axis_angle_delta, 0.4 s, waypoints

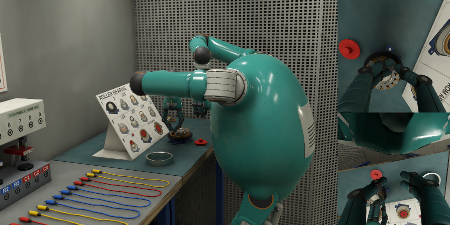R 214 -12 176, 0 1 -100, 1 100 1, 28, tips 0 -23 146, 12 22 147, -12 22 147. L 394 -79 70, 1 1 -100, 93 36 1, 1, tips 0 9 145, 12 -7 146, -12 -12 146. Base. Camera -477 1485 577, 48 -84 -24, -87 -49 -3

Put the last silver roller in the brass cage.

right gripper: 2.8; thumb: 0.0 0.0 0.0; index: 0.0 0.0 0.0; middle: 0.0 0.0 0.0
left gripper: 0.5; thumb: 0.0 0.2 0.0; index: 0.0 -0.2 0.0; middle: 0.0 -0.3 0.0
base: 0.0 0.0 0.0
